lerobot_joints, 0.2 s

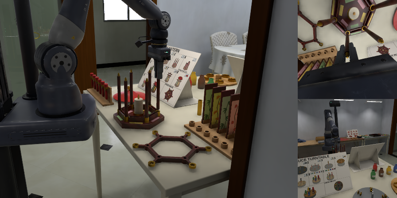R joints -25 30 95 0 55 7, 437 177 207, 0 0 -100, -30 95 0, 13. Torso joints 541. Base. Camera 216 -892 483, 16 93 -33, 99 -16 1
{"j1.pos": -25.2, "j2.pos": 30.0, "j3.pos": 94.6, "j4.pos": -0.1, "j5.pos": 55.4, "j6.pos": 7.5, "grip.pos": 12, "t1.pos": 541.0, "forward.pos": 0.0, "left.pos": 0.0, "turn_left.pos": 0.0}

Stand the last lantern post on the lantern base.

{"j1.pos": -25.3, "j2.pos": 30.1, "j3.pos": 94.6, "j4.pos": -0.1, "j5.pos": 55.3, "j6.pos": 7.6, "grip.pos": 6, "t1.pos": 541.1, "forward.pos": 0.2, "left.pos": -0.2, "turn_left.pos": 0.0}
